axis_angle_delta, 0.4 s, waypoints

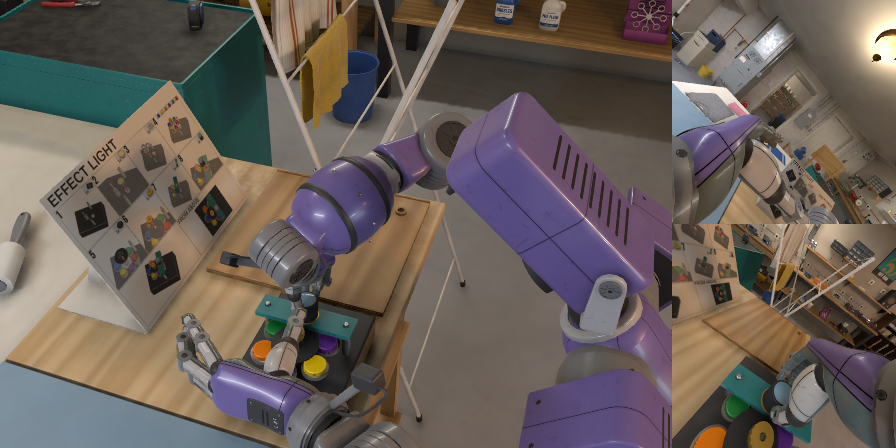R 528 -23 155, 1 -1 -100, 1 -100 1, 35, tips 13 21 124, 24 70 125, 6 71 125, -10 43 56. L 482 253 404, 47 -88 -8, -88 -47 -3, 96, tips 15 12 123, 21 -106 124, 4 -106 125, -13 -107 122. Base. Camera 210 722 986, 26 -72 -64, -94 -33 -1

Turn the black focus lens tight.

right position: 0.0 0.1 0.0; rotation: 0.00 0.02 1.00 35.2; gripper: 4.2; thumb: 0.0 -0.3 0.0; index: 0.0 0.4 0.0; middle: 0.0 0.3 0.0; ring: 0.0 -0.1 0.1
left position: 0.0 0.0 0.0
base: 0.0 0.0 0.0
